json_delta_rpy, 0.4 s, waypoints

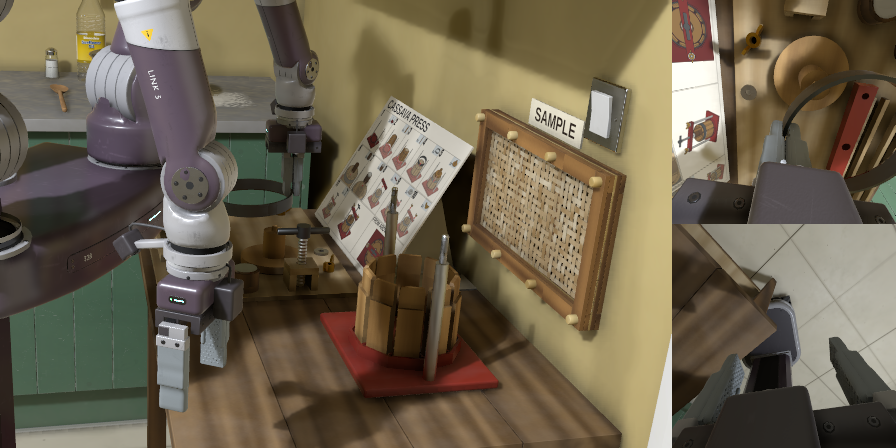R 311 -159 142, 0 0 -100, 0 -100 0, 94. L 190 553 141, 1 2 -100, -89 -45 -2, 6. Base. Camera 653 -962 624, -23 92 -33, 96 26 7

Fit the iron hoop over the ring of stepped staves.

{"right": {"position": {"x": -0.1, "y": 0.1, "z": 0.1}, "rotation": {"roll": 0.1, "pitch": 0.0, "yaw": 0.0}}, "left": {"position": {"x": 20.7, "y": -144.0, "z": 29.6}, "rotation": {"roll": -1.2, "pitch": 0.4, "yaw": -11.2}, "grip": 0.00}, "base": {"forward": 0.2, "left": -0.1, "turn_left": 0.0}}
